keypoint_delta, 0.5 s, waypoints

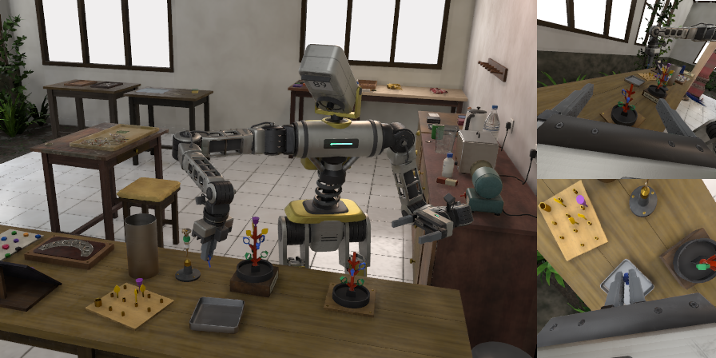R -160 679 1288, -21 97 15, 64 1 77, 10. L 432 633 1373, -90 9 -43, -43 0 90, 110. Base. Camera 1649, 1 33 94, 100 -2 0

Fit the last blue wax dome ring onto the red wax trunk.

R673487529548509471544508463 L500499500500500500501500500 B500500500
